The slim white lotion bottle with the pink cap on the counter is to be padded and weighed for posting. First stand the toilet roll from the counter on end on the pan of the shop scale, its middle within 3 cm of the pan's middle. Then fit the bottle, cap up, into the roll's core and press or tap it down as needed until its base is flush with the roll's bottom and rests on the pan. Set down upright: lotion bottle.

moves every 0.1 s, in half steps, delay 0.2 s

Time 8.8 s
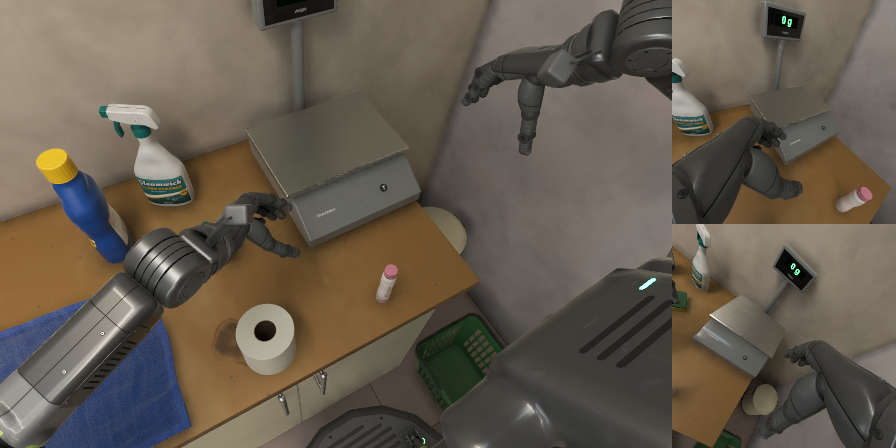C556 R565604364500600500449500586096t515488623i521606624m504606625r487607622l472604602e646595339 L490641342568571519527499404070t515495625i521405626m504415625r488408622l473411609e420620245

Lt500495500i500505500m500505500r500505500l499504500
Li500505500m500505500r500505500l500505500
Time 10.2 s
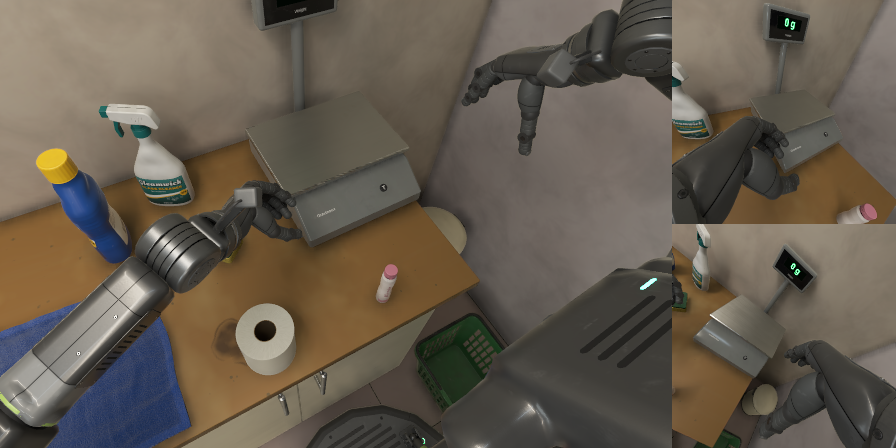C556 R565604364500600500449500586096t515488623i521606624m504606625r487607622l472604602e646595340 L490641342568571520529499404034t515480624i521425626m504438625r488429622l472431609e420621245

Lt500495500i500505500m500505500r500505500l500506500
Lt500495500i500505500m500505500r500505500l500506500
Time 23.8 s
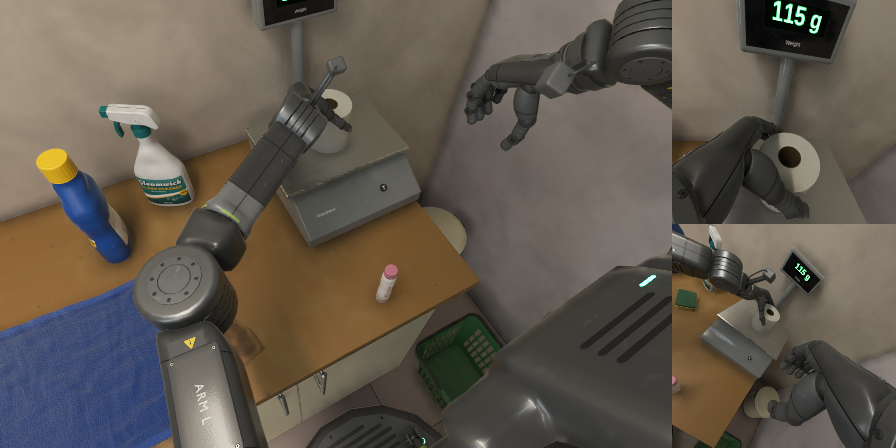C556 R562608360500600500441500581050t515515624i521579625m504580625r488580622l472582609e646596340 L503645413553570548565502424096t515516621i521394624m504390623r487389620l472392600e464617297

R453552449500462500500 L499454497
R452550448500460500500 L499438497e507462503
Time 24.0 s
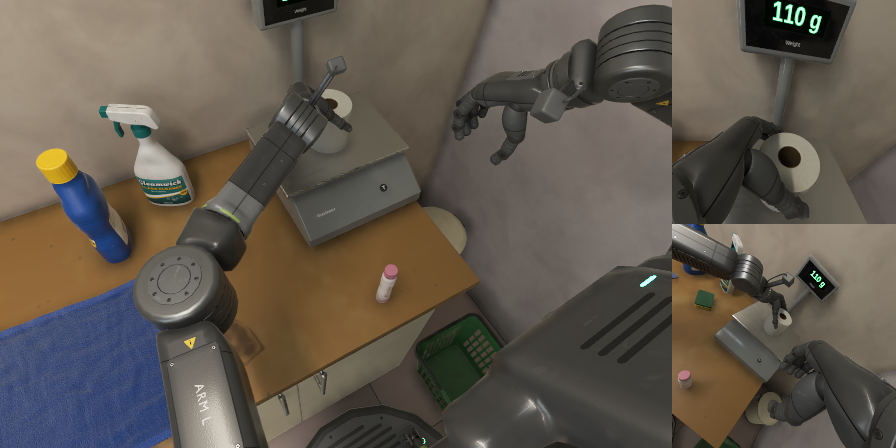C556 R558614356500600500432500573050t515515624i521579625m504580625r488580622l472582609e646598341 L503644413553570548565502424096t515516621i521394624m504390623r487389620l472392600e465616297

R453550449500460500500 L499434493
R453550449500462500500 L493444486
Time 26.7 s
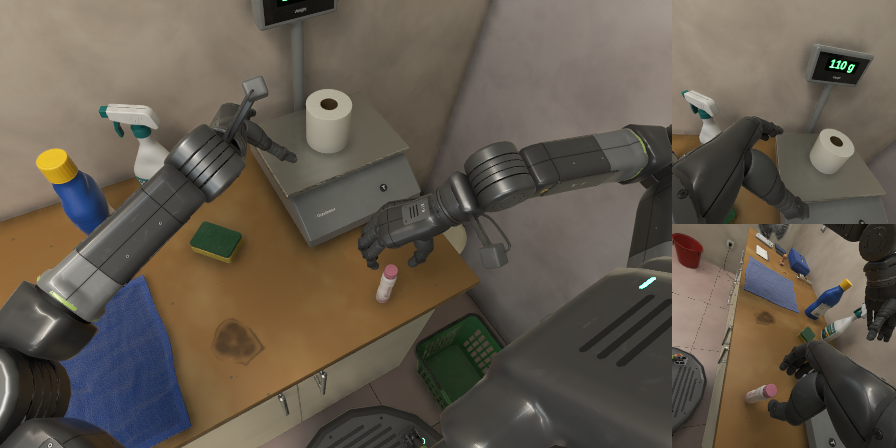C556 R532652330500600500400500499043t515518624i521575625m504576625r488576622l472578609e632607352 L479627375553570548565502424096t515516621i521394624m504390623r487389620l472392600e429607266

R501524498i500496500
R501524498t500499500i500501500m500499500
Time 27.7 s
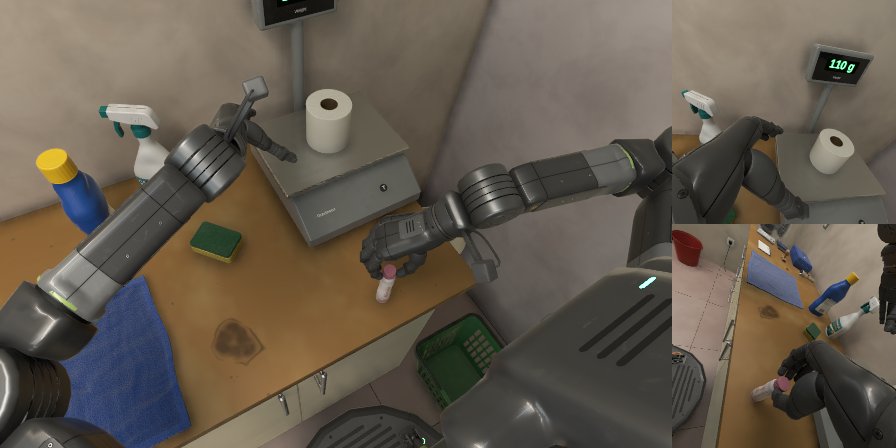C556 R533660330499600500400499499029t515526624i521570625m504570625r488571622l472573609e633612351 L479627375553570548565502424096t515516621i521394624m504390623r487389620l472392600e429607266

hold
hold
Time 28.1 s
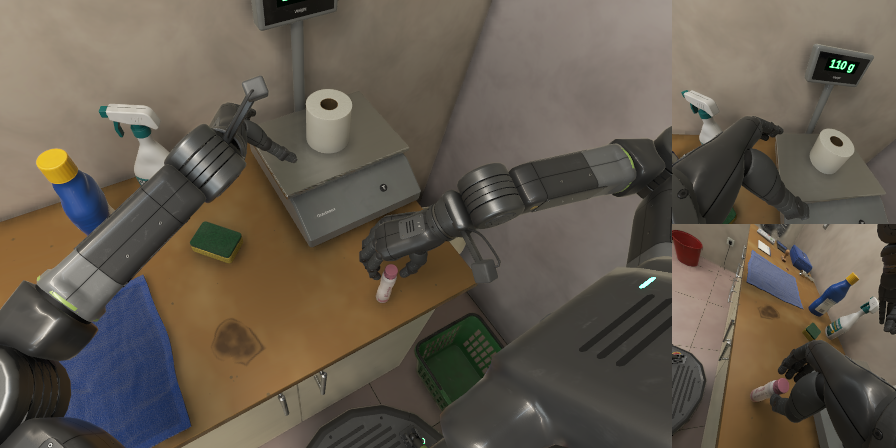C556 R533660330499600500400499499032t515523624i521570626m504570625r488571622l472573609e633612351 L479627375553570548565502424096t515516621i521394624m504390623r487389620l472392600e429607266

Rt500504501i500494500m500495500r500495500l500495500
Ri500494500m500495500r500495500
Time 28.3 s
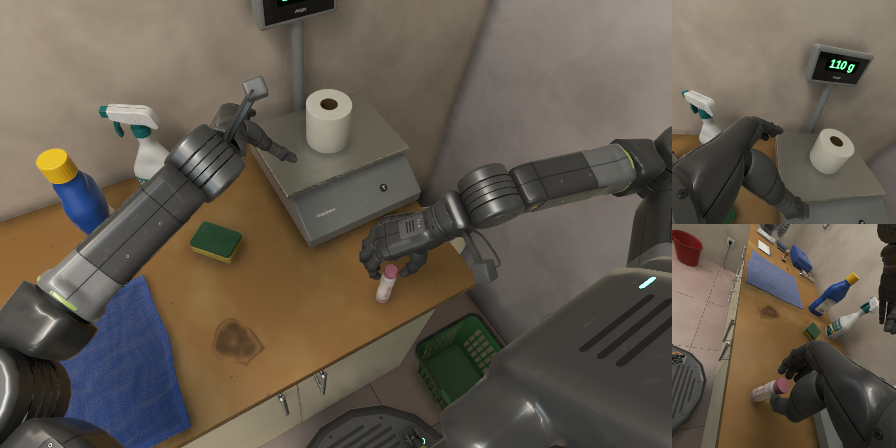C556 R533660330499600500400499499032t515523624i521570626m504570625r488571622l472573609e633612351 L479627375553570548565502424096t515516621i521394624m504390623r487389620l472392600e429607266

Rt500504500i500494500m500495500r500495500l500495500
Rt500505500i500493500m500495500r500495500l500495500
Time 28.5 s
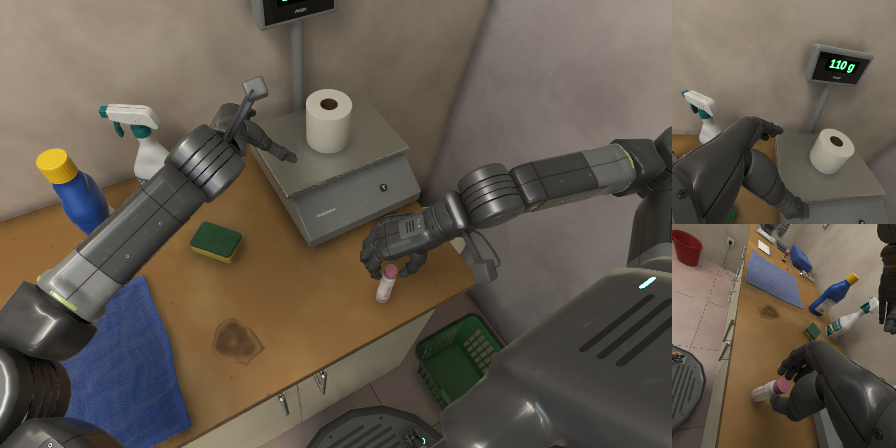C556 R533660330499600500400499499026t515526625i521566626m504566625r488567622l472569609e633612351 L479627375553570548565502424096t515516621i521394624m504390623r487389620l472392600e429608266

Rt500505500i500494500m500495500r500495500l500495500
Rt500505500i500493500m500495500r500495500l500495500
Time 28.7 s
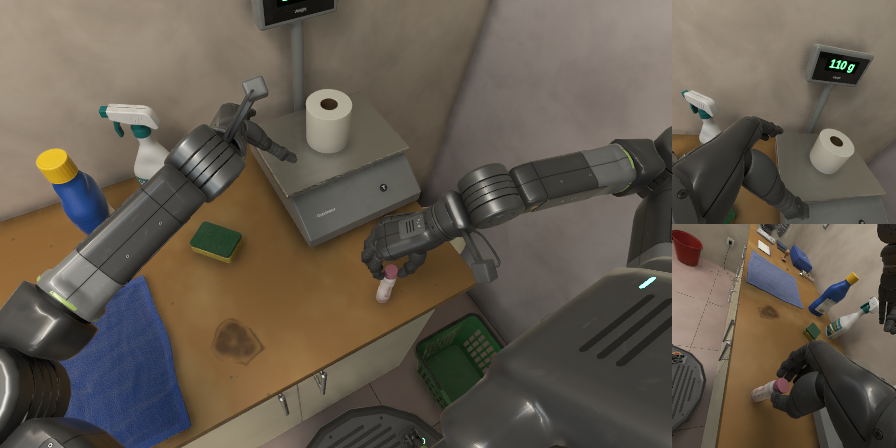C556 R533660330499600500400499499020t515528625i521562626m504564626r488565622l472567609e633612351 L479627375553570548565502424096t515516621i521394624m504390623r487389620l472392600e429608266

Rt500500499i500498500m500494500r500495500l500495500
Rt500505498i500496498m500499499r500492500l500492500
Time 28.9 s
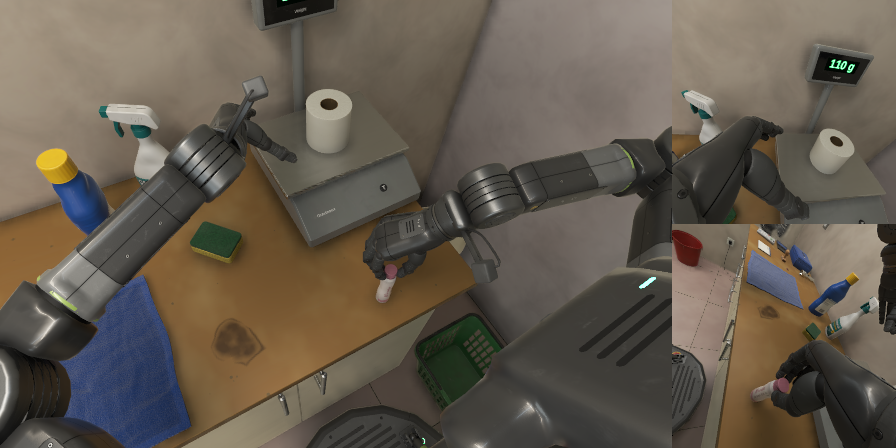C556 R533660330499600500400499499017t515529625i521560626m504561626r488561622l472563609e633612351 L479627375553570548565502424096t515516621i521394624m504390623r487389620l472392600e429607266

Rt501512497i500494498m500499499
Rt501516496i499493497m500499498
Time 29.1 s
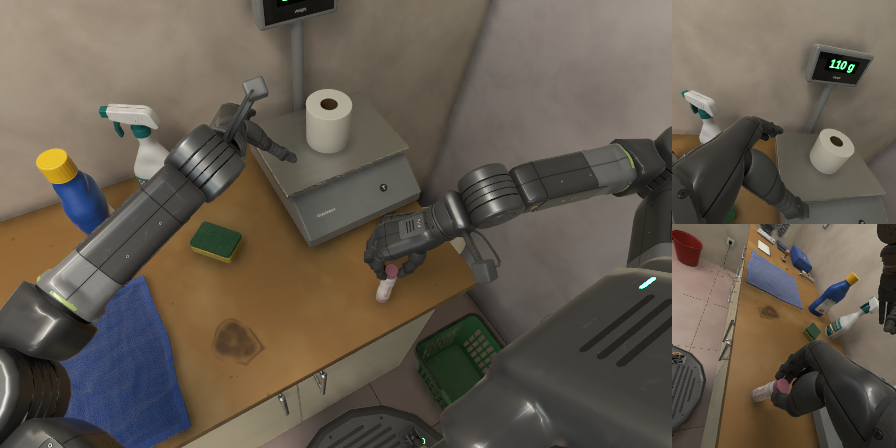C556 R533660330499600500400499499017t515528625i521559626m504559626r488558622l472559609e633612351 L479627375553570548565502424096t515516621i521394624m504390623r487389620l472392600e429608266

Rt501513497i499493498
Rt501511497m500496498
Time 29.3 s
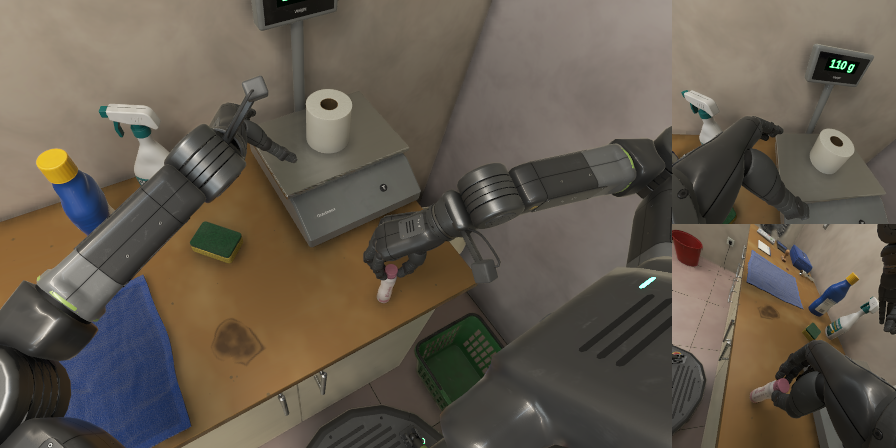C556 R533660330499600500400499499015t515530624i521559626m504561626r488554622l472556609e633612351 L479627375553570548565502424096t515516621i521394624m504390623r487389620l472392600e429608266

Ri500492497
hold
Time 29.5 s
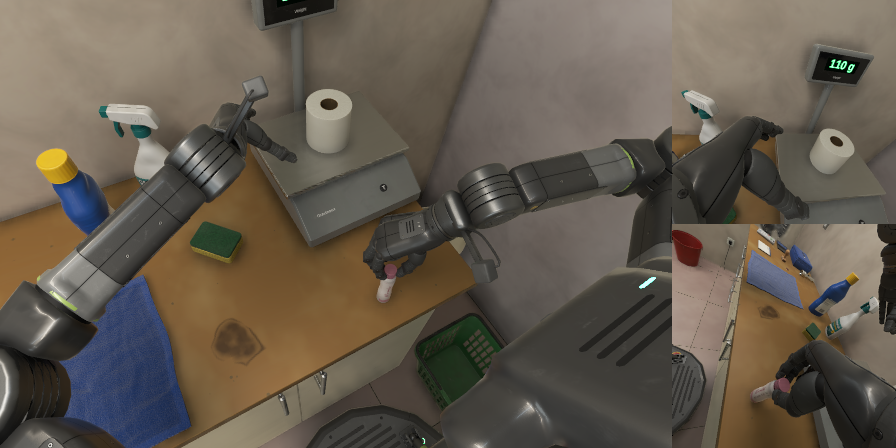C556 R533660330499600500400499499015t515531624i521560626m504561625r488553622l472555609e633612351 L479627375553570548565502424096t515516621i521393624m504390623r487389620l472392600e429608266

Rt501512497i499491497
R499486497500502500500
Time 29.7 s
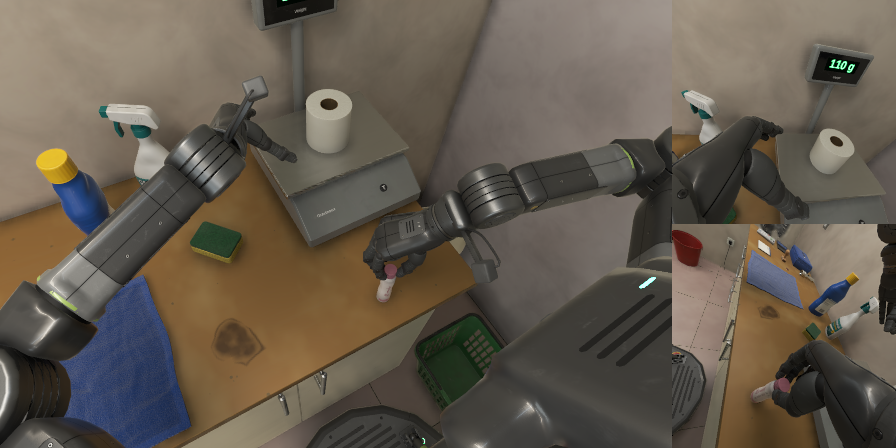C556 R533660330499600500400499499015t515531624i522559626m504561625r488553622l472555609e633612351 L479627375553570548565502424096t515516621i521393624m504390623r487389620l472392600e429608266

R498472499500504500500e496482500
R493456514500508500500e497474501
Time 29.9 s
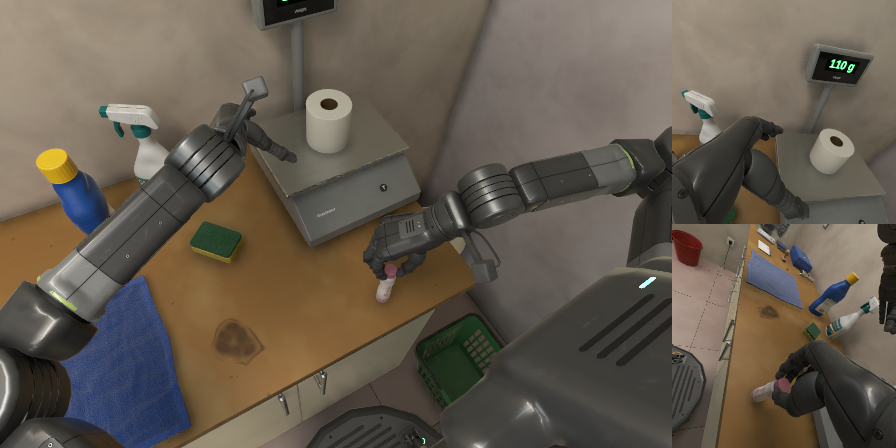C556 R533659330499600500400499499015t515531624i521559626m504561625r488553622l472555609e633611351 L479627375553570548565502424096t515516621i521393624m504390623r487389620l472392600e429608266

R488446534501514498500t502513496
R480436555501522498500t502514496i500490497m501495498
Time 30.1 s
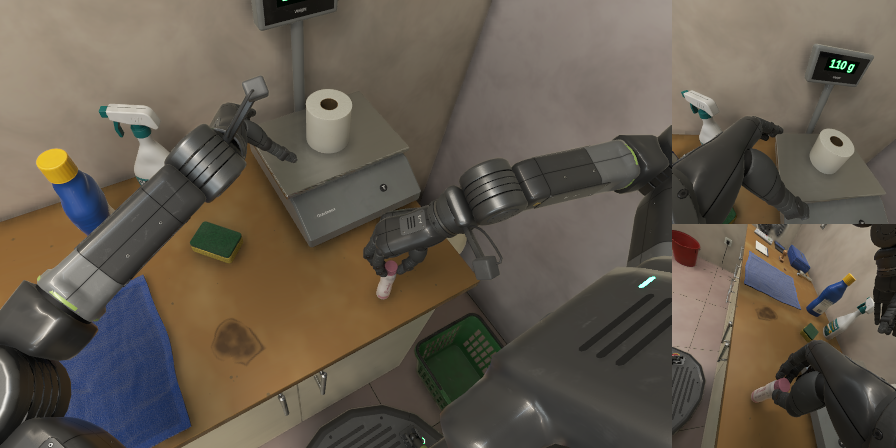C556 R532655331499600500400499502015t515531624i521559626m504561625r488553622l472555609e633609351 L479627375553570548565502424096t515516621i521393624m504390623r487389620l472392600e429608266

R473430571500526500500
R468428580500528500500
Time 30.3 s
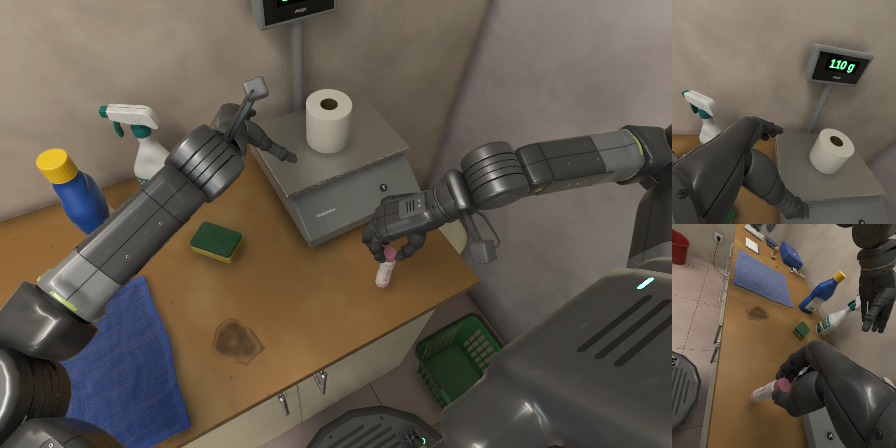C556 R530649337500600500400500509014t515531624i521559626m504561625r488553622l472555609e631606352 L479627375553570548565502424096t515516621i521393624m504390623r487389620l472392600e429608266

R468430582500530500500
R469432583502530501500e463468509
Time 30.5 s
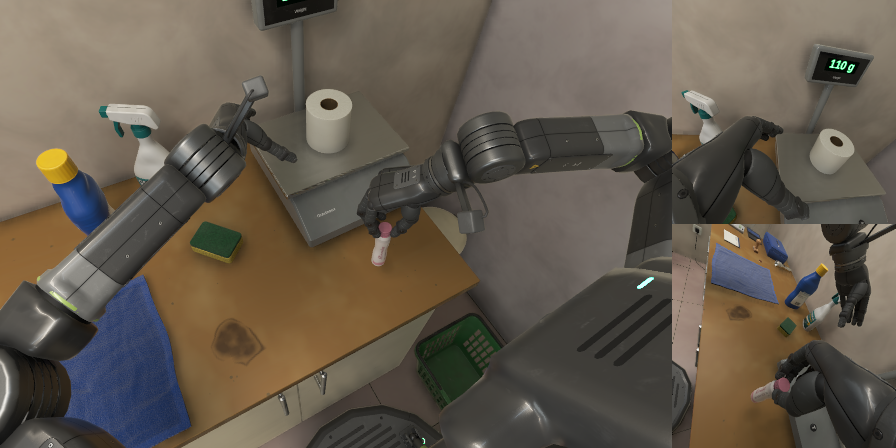C556 R527641346500600500402500520014t515531624i522559626m504561625r488553622l472555609e628603353 L479627375553570548565502424096t515516621i521393624m504390623r487389620l472392600e429608266

R469432585503530499500e458464509
R469434585503530499500e454466509
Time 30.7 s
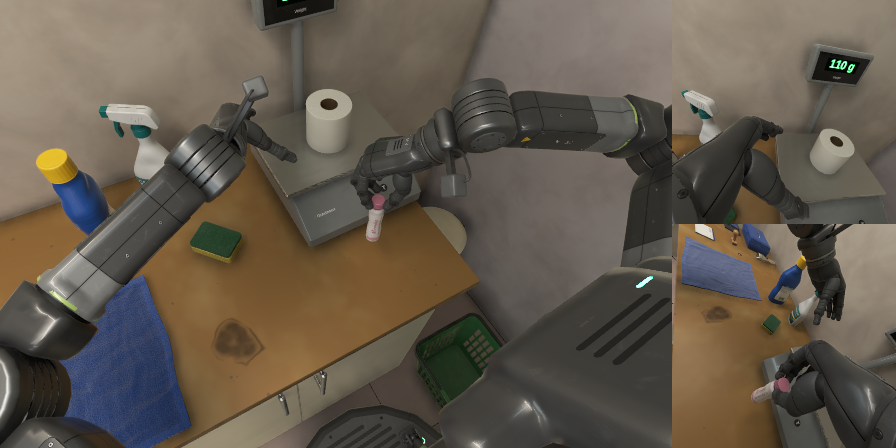C556 R524634355500600500405500531014t515531624i522559626m504561625r488553622l472555609e624600354 L479627375553570548565502424096t515516621i521393624m504390623r487389620l472392600e429608266

R468436586500530500500e452468508
R467436588502530501500
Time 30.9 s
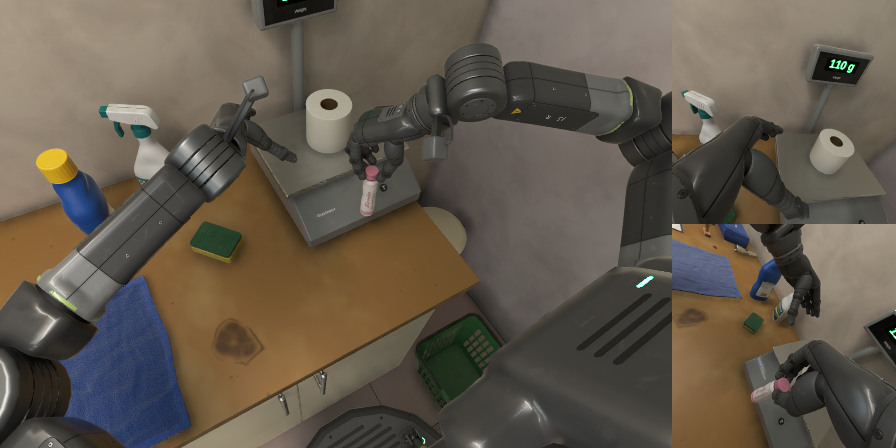C556 R520628365500600500409500541014t515531624i522559626m504561625r488553622l472555609e619596355 L479627375553570548565502424096t515516621i521393624m504390623r487389620l472392600e429608266

R467440588502530501500
R468442591503530499500
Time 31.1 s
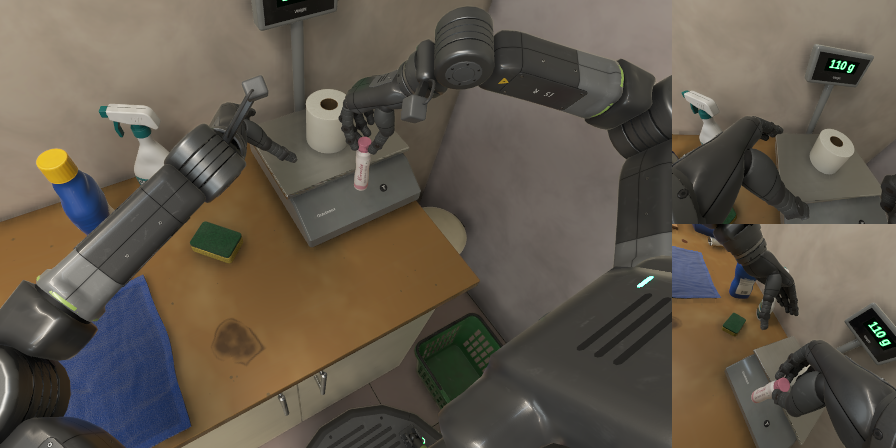C556 R517621374500600499414500551014t515531624i522559626m504561625r488553622l472555609e614593356 L479627375553570548565502424096t515516621i521393624m504390623r487389620l472392600e429607266

R467442593503530499500
R464448594502530501500
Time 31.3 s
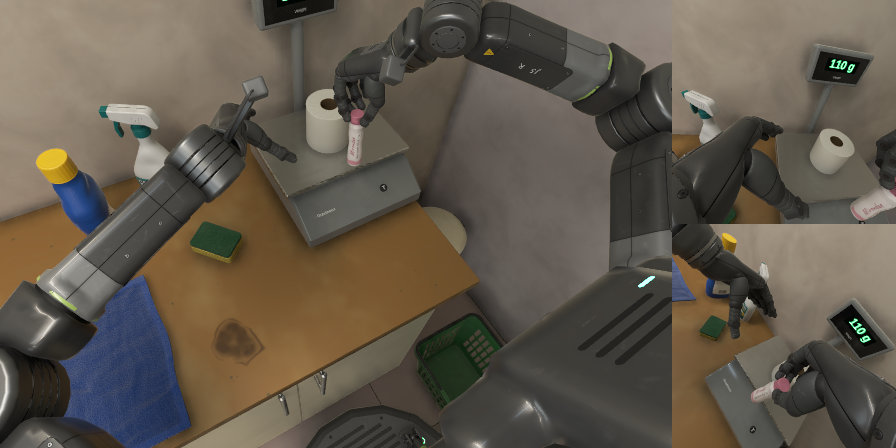C556 R514615384500600499420500560014t515531624i522559626m504561625r488553622l472555609e607590356 L479627375553570548565502424096t515516621i521393624m504390623r487389620l472392600e429607266

R464452594502530501500
R468466586503526499500
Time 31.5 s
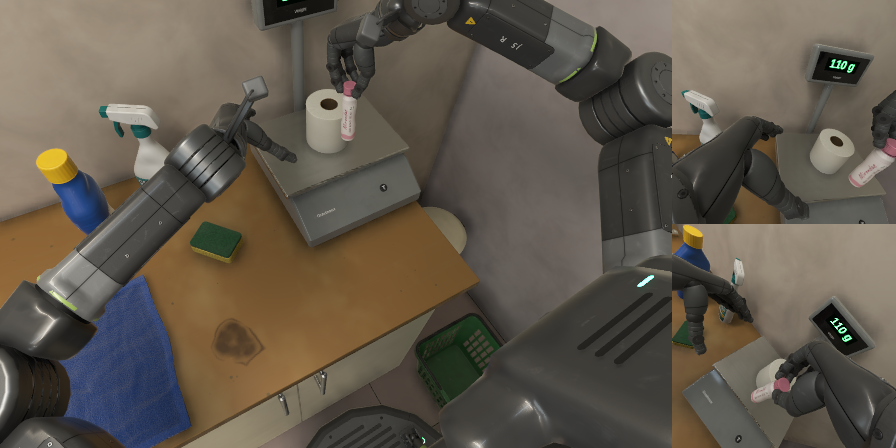C556 R510609395500600499427501568014t515531624i522559626m504561625r488553622l472555609e599587356 L479627375553570548565502424096t515516621i521393624m504390623r487389620l472392600e429607266

R472480577503524499500
R480500557502518501500
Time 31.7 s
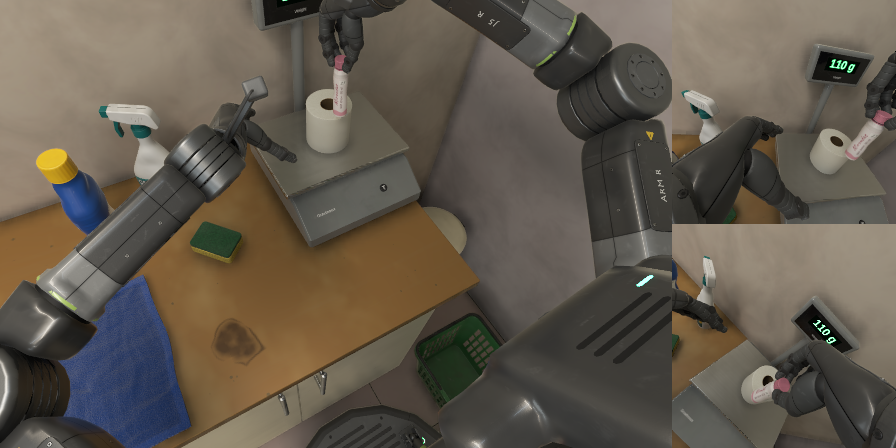C556 R506606404500600499434501575014t515531624i522559626m504561625r488553622l472555609e589584355 L479627375553570548565502424096t515516621i521393624m504390623r487389620l472392600e429607266

R490514531502512501500
R498516513
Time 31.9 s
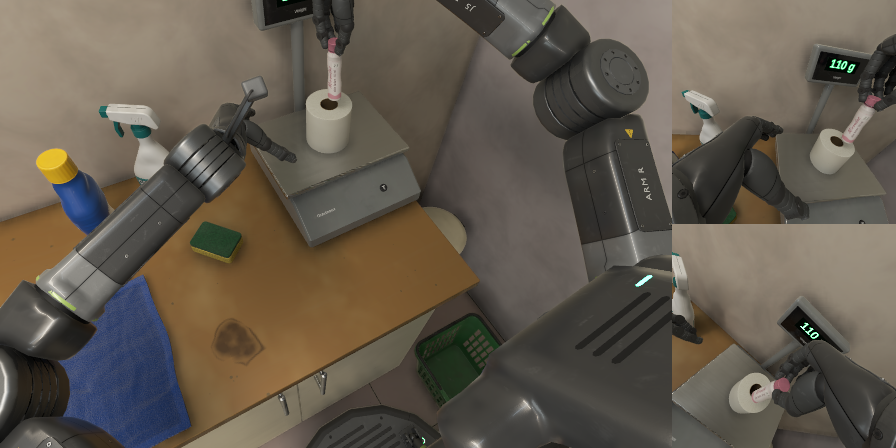C556 R504605411500600499440501580014t515531624i522559626m504561625r488553622l472555609e582584354 L479627375553570548565502424096t515516621i521393624m504390623r487389620l472392600e429607266

hold
hold
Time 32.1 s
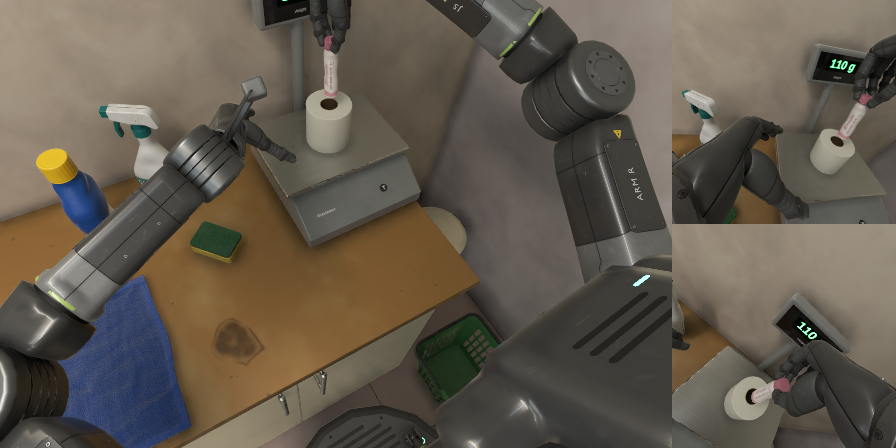C556 R503607413500600499442501581014t515531624i522559626m504561625r488553622l472555609e581585354 L479627375553570548565502424096t515516621i521393624m504390623r487389620l472392600e429607266

hold
R500508496502500501500
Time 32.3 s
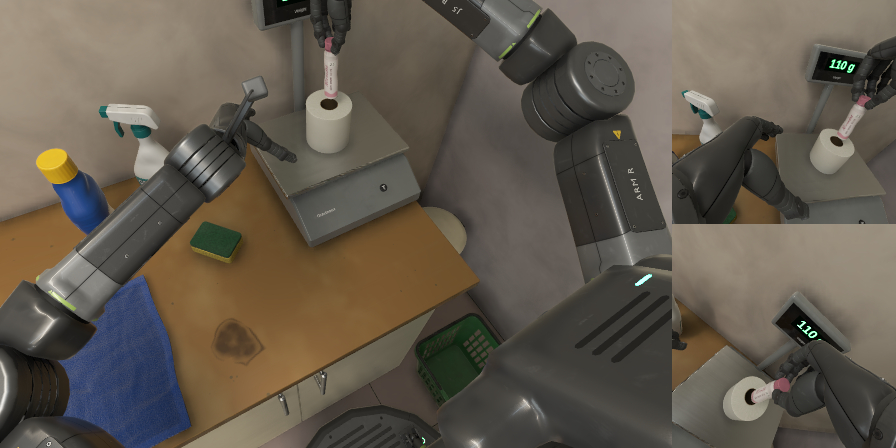C556 R504607413500600500442500581014t515531624i522559626m504561625r488553622l472555609e581585355 L479627375553570548565502424096t515516621i521393624m504390623r487389620l472392600e429607266

R498520495
R500526496502500501500
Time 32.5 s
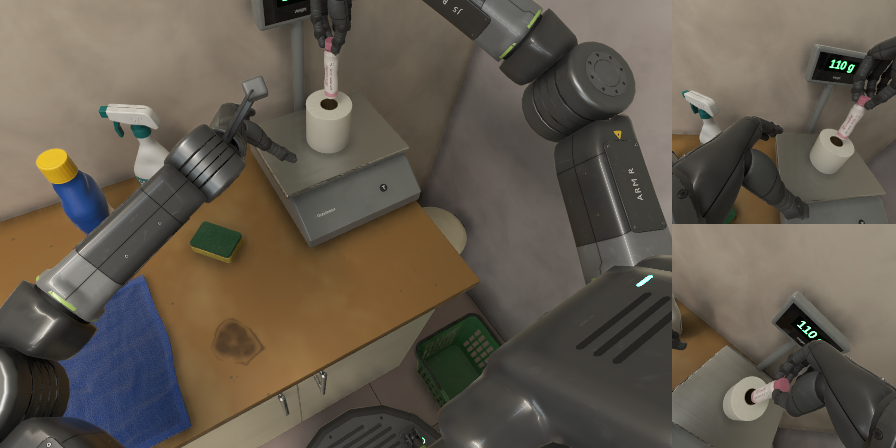C556 R503608413500600500442500581014t515531624i522559626m504561625r488553622l472555609e582585355 L479627375553570548565502424096t515516621i521393624m504390623r487389620l472392600e429607266

R501526498
R501526498502500501500
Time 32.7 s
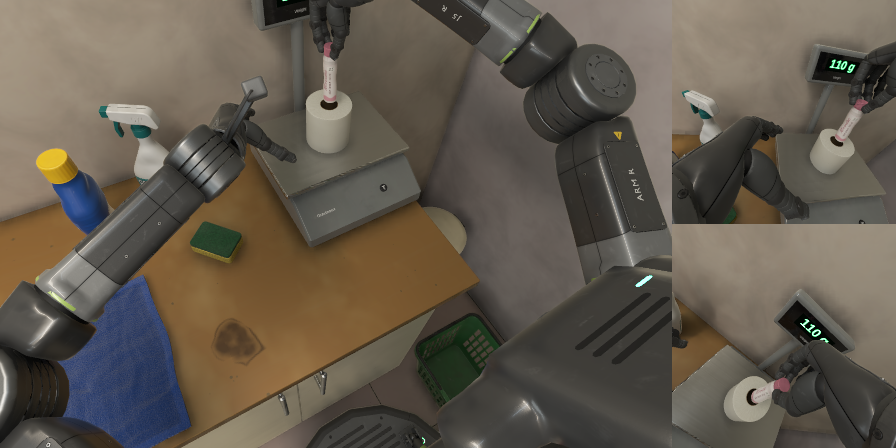C556 R503611412500600501442499581014t515531624i522559626m504561625r488553622l472555609e583587356 L479627375553570548565502424096t515516621i521393624m504390623r487389620l472392600e429607266

R500532496
R502548496
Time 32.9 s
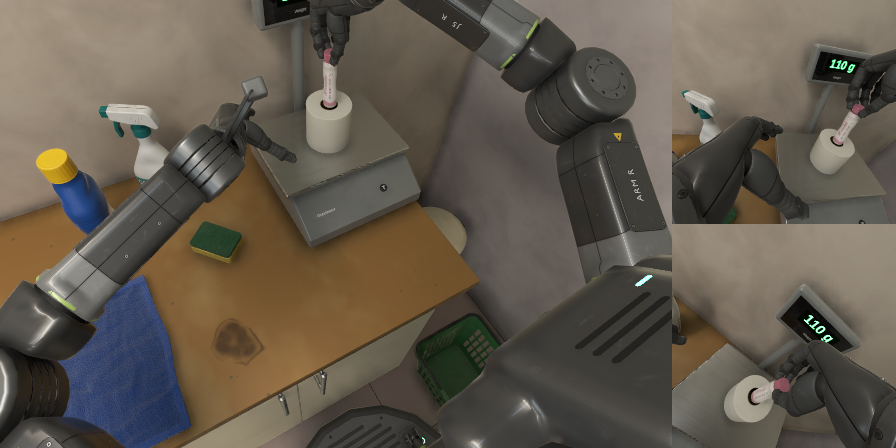C556 R503614413500600501442499581014t515531624i522559626m504561625r488553622l472555609e584588356 L479627375553570548565502424096t515516621i521393624m504390623r487389620l472392600e429607266

R501562498
R501566498e509524509
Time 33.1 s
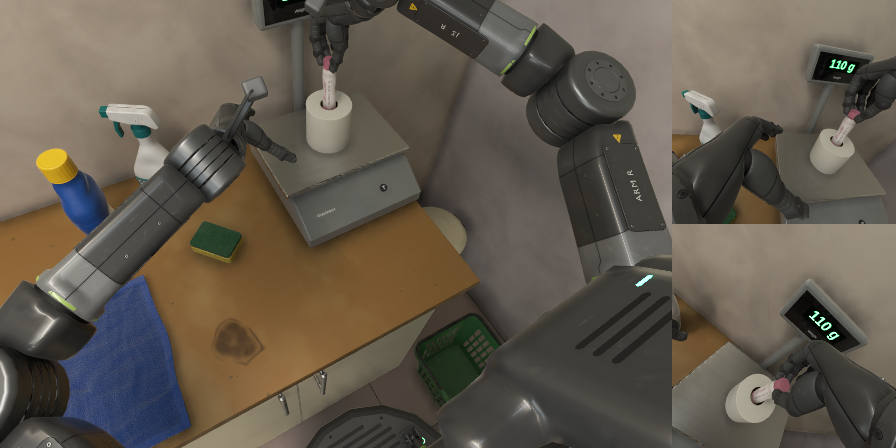C556 R503619413499600501442498581014t515531624i522559626m504561625r488553622l472555609e586591357 L479627375553570548565502424096t515516621i521393623m504390623r487389620l472392600e429607266

R502562496t503514496i498490496
R502546496 Li500498499
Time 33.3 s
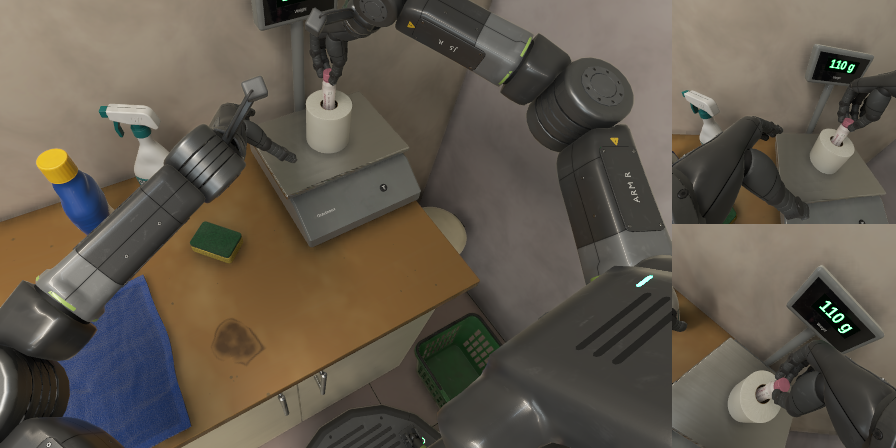C556 R503627413500600501442499581014t515531624i522559626m504561625r488553622l472555609e588593358 L479627375553570548565502424096t515516621i521393623m504390623r487389620l472392600e429607266

R502530496
R501516498
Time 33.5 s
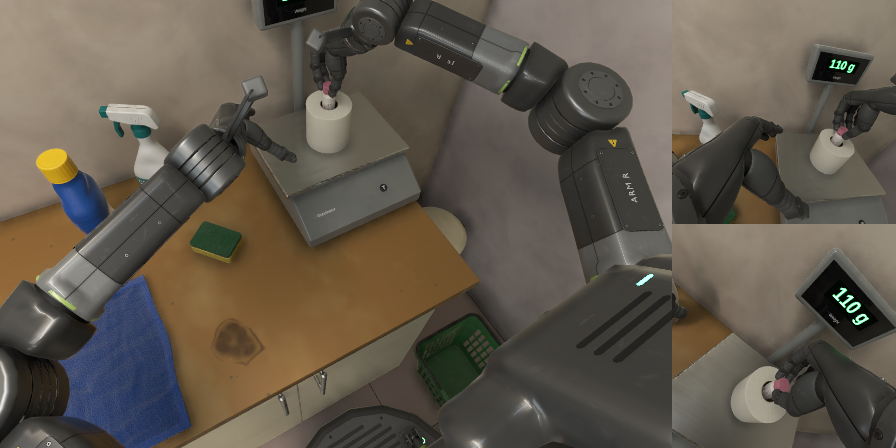C556 R503633412500600501442499581014t516531624i521559626m504561625r488553622l472555609e589595359 L479627375553570548565502424096t515516621i521393624m504390623r487389620l472392600e429607266

R501512498
R499506497
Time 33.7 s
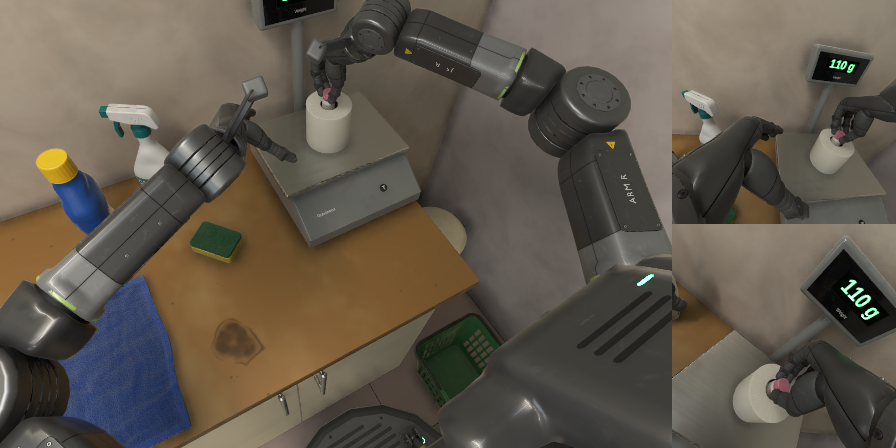C556 R503635413500600501442499581014t516531624i521559626m504560625r488553622l472555609e589596359 L479627375553570548565502424096t515516621i520394624m504390623r487389620l472392600e429607266

hold
hold
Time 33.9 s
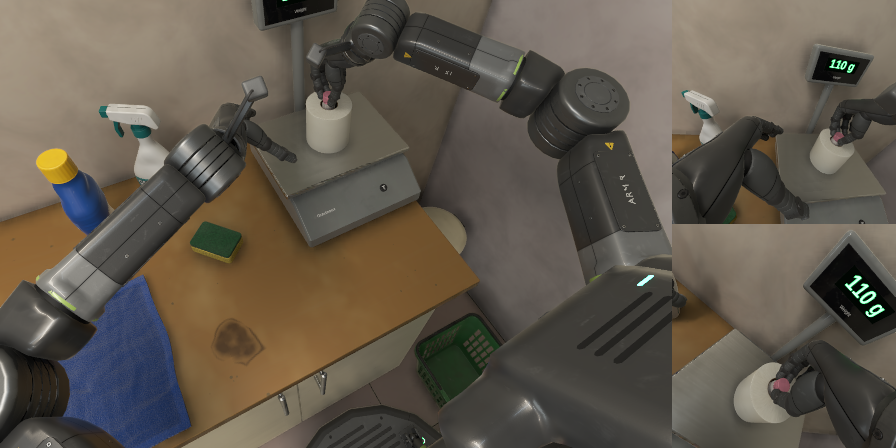C556 R503636413499600501442499581014t517531624i521559626m504560625r488553622l472555609e589597359 L479627375553570548565502424096t515516621i520394624m504390623r487389620l472392600e429607266

R501500498t500507498i500495498m500498499
Rt499500500i500499500m500499500
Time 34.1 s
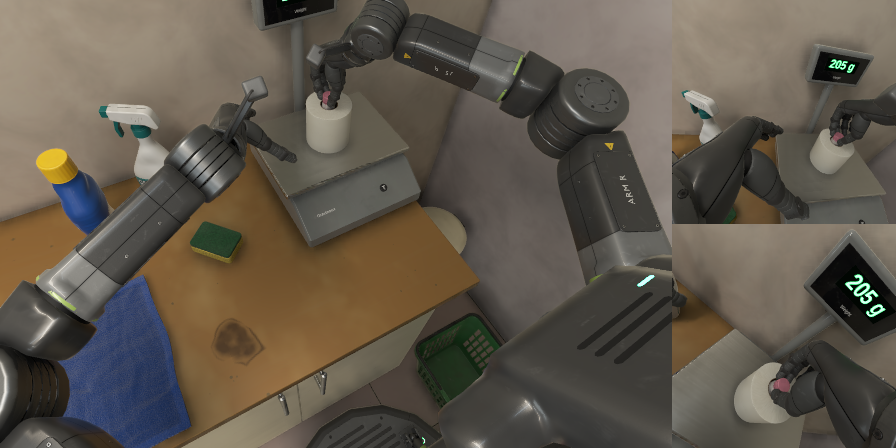C556 R503636413499600501442499581014t517531624i521559626m504560625r488553622l472555609e589597359 L479627375553570548565502424096t515516621i520394624m504390623r487389620l472392600e429607266

Rt500499500i500501500m500501500r500501500l500501500
Rt500499500i500502500m500502500r500502500l500502500
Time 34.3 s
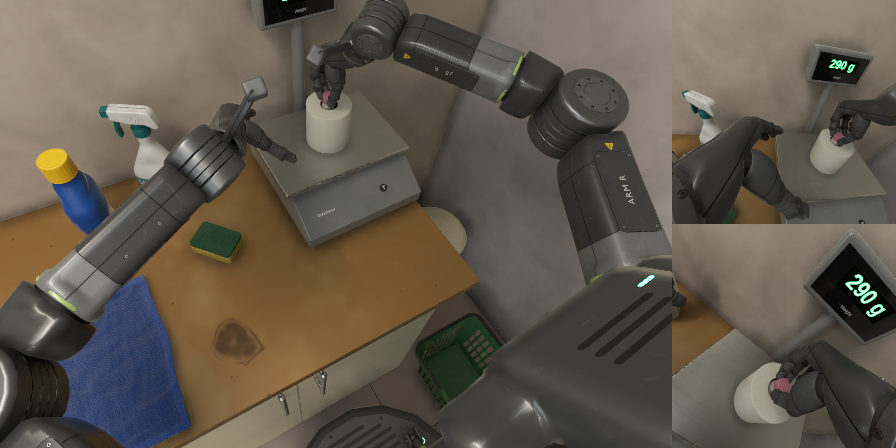C556 R503636413499600501442498581015t516530624i521560626m504561625r488553622l472555609e589597359 L479627375553570548565502424096t515516621i520394624m504390623r487389620l472392600e429607266

Rt500498500i500502500m500503500r500503500l500503500
Rt500498500i500503500m500503500r500504500l500504500
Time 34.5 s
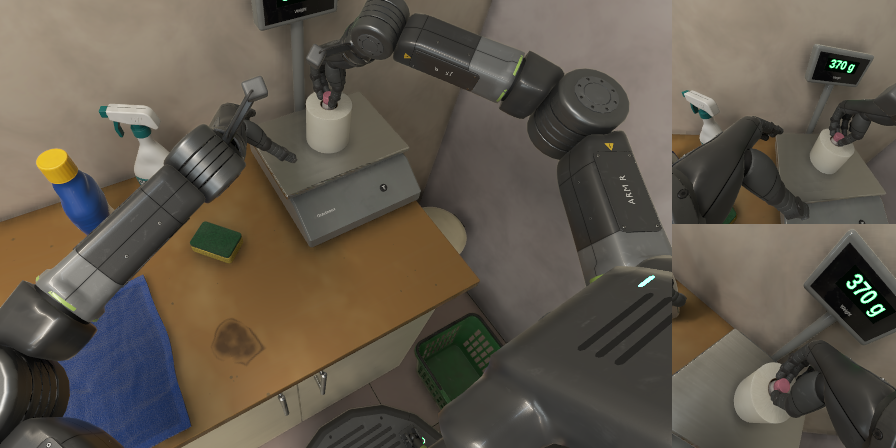C556 R503636413500600501442499581018t516529625i521561626m504562625r488554622l472556609e589597359 L479627375553570548565502424096t515516621i520394624m504390623r487389620l472392600e429607266

R502498496t500493500i500510500m500508500r500509500l500512500
R502494496t499495500r500514500l500512500
